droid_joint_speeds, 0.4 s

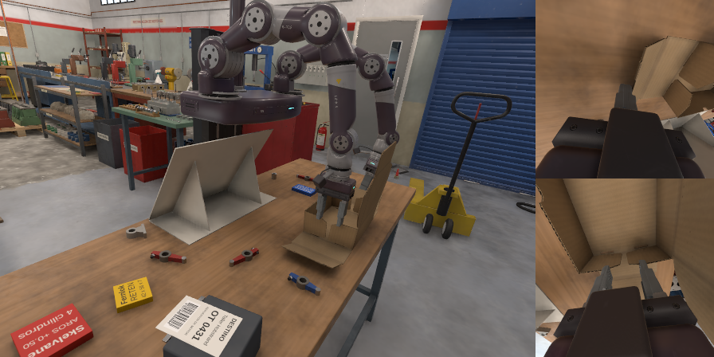R joints -10 56 24 88 -1 12 -83, 436 -120 84, 0 0 -100, 100 7 0, 50. L joints 22 63 36 64 27 36 -45, 404 266 43, -15 -35 -93, 6 -94 34, 0. Torso joints 840. Base. Camera 698 -810 463, -54 76 -36, 80 60 7

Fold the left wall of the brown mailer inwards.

[0.00, 0.00, 0.00, 0.00, 0.00, 0.00, 0.00, 0.46, -0.03, -0.04, 0.05, -0.01, 0.40, 0.28, -0.34, 0.70, 0.000, 0.000, 0.000, 0.000]
